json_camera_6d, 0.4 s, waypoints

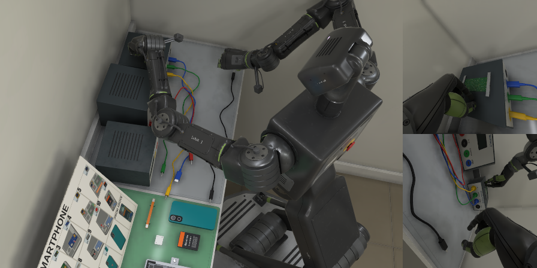R 99 -258 1691, -10 -8 99, -99 -5 -10, 14, tips 15 27 124, 15 67 125, 7 44 74, -10 40 66, -21 39 60. L -206 -278 1643, -10 49 87, 44 80 -40, 0, tips 15 -38 124, 16 -56 125, 7 -44 74, -10 -40 66, -21 -39 60. Base. Camera 1345, 8 -54 -84
{"right": {"position": [0.099, -0.258, 1.691], "rotation": [-0.059, 0.995, 0.076, -0.993, -0.051, -0.104], "gripper": 0.014, "thumb": [0.015, 0.027, 0.124], "index": [0.015, 0.067, 0.125], "middle": [0.007, 0.044, 0.074], "ring": [-0.010, 0.040, 0.066], "little": [-0.021, 0.039, 0.060]}, "left": {"position": [-0.206, -0.278, 1.643], "rotation": [0.892, -0.345, 0.293, 0.442, 0.804, -0.399], "gripper": 0.000, "thumb": [0.015, -0.038, 0.124], "index": [0.016, -0.056, 0.125], "middle": [0.007, -0.044, 0.074], "ring": [-0.010, -0.040, 0.066], "little": [-0.021, -0.039, 0.060]}, "base": [0.000, 0.000, 0.000]}

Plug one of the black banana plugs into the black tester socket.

{"right": {"position": [0.123, -0.240, 1.719], "rotation": [-0.200, 0.977, 0.071, -0.980, -0.200, -0.005], "gripper": 0.013, "thumb": [0.015, 0.027, 0.124], "index": [0.015, 0.067, 0.125], "middle": [0.007, 0.043, 0.074], "ring": [-0.010, 0.041, 0.066], "little": [-0.020, 0.039, 0.059]}, "left": {"position": [-0.207, -0.266, 1.659], "rotation": [0.890, -0.347, 0.296, 0.445, 0.800, -0.403], "gripper": 0.000, "thumb": [0.019, -0.040, 0.124], "index": [0.016, -0.057, 0.126], "middle": [0.007, -0.044, 0.074], "ring": [-0.010, -0.040, 0.066], "little": [-0.021, -0.039, 0.059]}, "base": [0.000, 0.000, 0.000]}
